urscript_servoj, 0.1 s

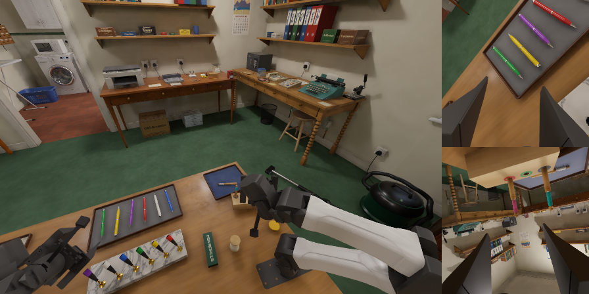R joints 39 -52 147 38 140 36, 274 -270 140, 85 -29 -44, 32 95 0, 75. L joints -28 -55 156 37 67 106, 293 305 117, 72 -5 -69, -58 -59 -57, 75. Camera -77 -26 661, 77 -24 -59, -29 -96 0
servoj([0.6889, -0.9135, 2.5708, 0.6660, 2.4381, 0.6235]) # right
rq_move(0) # right
servoj([-0.4869, -0.9579, 2.7195, 0.6491, 1.1780, 1.8456]) # left
rq_move(0) # left

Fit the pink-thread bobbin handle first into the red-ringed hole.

halt
